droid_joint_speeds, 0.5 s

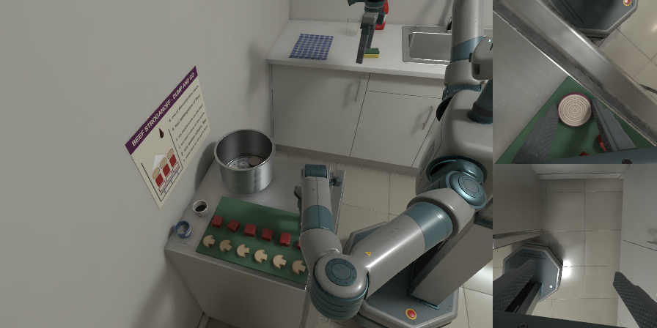R joints -15 131 39 109 -47 92 -140, 450 -354 343, 0 0 -100, 0 -100 0, 128. L joints 109 65 -113 137 -89 81 -53, 419 317 26, 0 0 -100, -85 53 0, 55. Torso joints 621. Base. Camera 283 869 939, 38 -57 -73, -88 -47 -9

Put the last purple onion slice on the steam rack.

[0.00, 0.00, 0.00, 0.00, 0.00, 0.00, 0.00, 0.00, 0.10, 0.00, 0.05, -0.01, 0.13, 0.07, -0.02, 0.60, 0.001, 0.000, 0.000, 0.000]
